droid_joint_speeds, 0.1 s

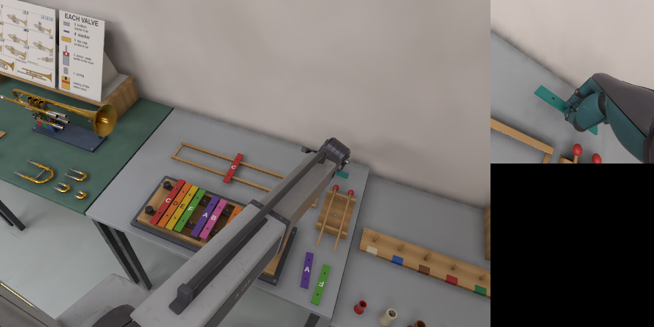R joints -7 76 253 14 -39 -17, 856 146 63, 0 6 -100, 95 30 2, 4, tips 16 39 120, 23 54 121, 6 62 123, -8 29 64, -17 31 56. Torso joints 701. Base. Camera 85 -176 1000, 48 44 -76, 68 -73 1

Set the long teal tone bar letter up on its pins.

[-0.23, 0.03, -0.192, -0.65, 0.10, 1.05, 1.00, 0.000, 0.000, 0.000, 0.000, 0.000, 0.000, 0.000, 0.000, 0.000, 0.000, 0.000, 0.000, 0.000, 0.000, 0.000, 0.000, 0.000, 0.000, 0.00]
